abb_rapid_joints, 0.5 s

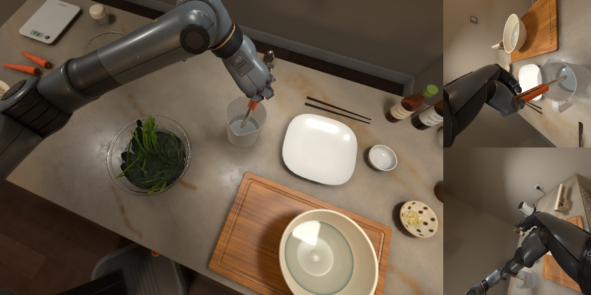R joints 40 53 3 131 -130 72 -49, 522 -77 483, 51 86 -1, 83 -49 -26, 96, tips 17 -13 122, 29 106 124, 6 107 125, -18 107 121. L joints 62 58 -31 69 88 -72 -83, 749 347 259, 57 19 -80, -11 98 16, 14, tips 17 -32 123, 25 -62 122, 6 -62 126, -14 -43 57. Torso joints 726. Camera 547 74 714, 12 33 -94, 92 -38 -2
T_ROB_R: MoveAbsJ [40.5,52.6,2.7,130.7,-129.5,72.2,-49.3], vmax, fine, tool0;
T_ROB_R: g_MoveTo 96.0;
T_ROB_R: Set_thumb [16.9,-12.7,121.9];
T_ROB_R: Set_index [29.1,105.9,123.5];
T_ROB_R: Set_middle [5.6,107.0,124.6];
T_ROB_R: Set_ring [-18.0,106.8,121.1];
T_ROB_L: MoveAbsJ [61.7,58.2,-31.1,69.0,88.4,-71.9,-82.6], vmax, fine, tool0;
T_ROB_L: g_MoveTo 14.3;
T_ROB_L: Set_thumb [17.2,-31.6,122.8];
T_ROB_L: Set_index [25.0,-62.3,122.2];
T_ROB_L: Set_middle [5.6,-62.4,126.3];
T_ROB_L: Set_ring [-13.6,-43.1,56.8];
Set_torso [726.2];

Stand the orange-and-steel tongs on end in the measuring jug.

T_ROB_R: MoveAbsJ [40.5,52.6,2.7,130.8,-129.5,72.2,-49.2], vmax, fine, tool0;
T_ROB_L: MoveAbsJ [62.8,52.2,-33.1,58.0,88.1,-72.3,-87.3], vmax, fine, tool0;
T_ROB_L: g_MoveTo 0.4;
T_ROB_L: Set_thumb [16.6,-54.0,114.4];
T_ROB_L: Set_index [25.3,-62.3,122.2];
T_ROB_L: Set_middle [5.6,-37.5,112.3];
T_ROB_L: Set_ring [-13.5,-43.2,56.8];
